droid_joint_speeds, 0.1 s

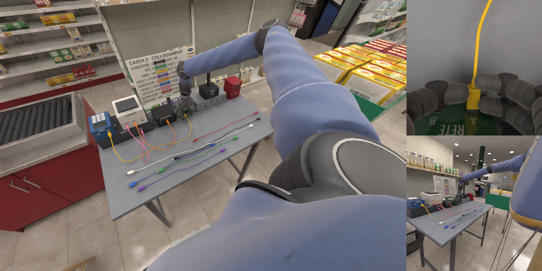R joints 94 47 -120 86 -58 3 45, 839 -420 36, 8 5 -100, 10 99 5, 7, tips 0 -17 158, 15 9 159, -15 16 160. Torso joints 850. Base. Head -36 50. Camera 120 -54 781, 52 -38 -77, -59 -81 0

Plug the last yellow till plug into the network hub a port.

[-0.01, -0.04, 0.01, -0.10, -0.01, 0.05, -0.04, 1.00, 0.000, 0.000, 0.000, 0.000, 0.000, 0.000, 0.000, 0.000, 0.000, 0.000, 0.000, 0.000, 0.00, 0.00, 0.00]
